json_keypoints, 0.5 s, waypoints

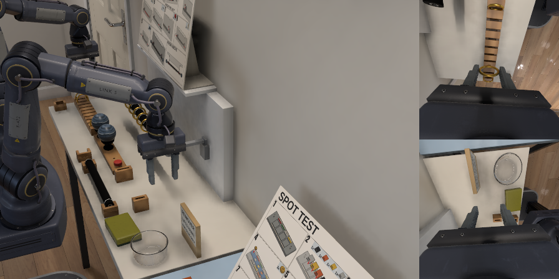R 392 -406 180, -1 0 -100, -100 -1 1, 50. L 360 399 165, 0 0 -100, -100 -2 0, 46. Base. Camera 32 -1609 954, 33 82 -47, 92 -38 -2
{"right": {"points": [392.8, -406.1, 300.4, 427.0, -405.4, 180.2, 356.7, -406.2, 180.7]}, "left": {"points": [359.3, 399.2, 284.8, 326.5, 398.4, 164.7, 392.7, 399.5, 164.9]}, "base": [0.0, 0.0, 0.000]}

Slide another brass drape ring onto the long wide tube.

{"right": {"points": [392.9, -406.5, 300.3, 427.2, -405.8, 180.0, 356.8, -406.6, 180.5]}, "left": {"points": [379.3, 216.7, 286.5, 348.9, 216.4, 166.5, 409.1, 217.4, 166.4]}}
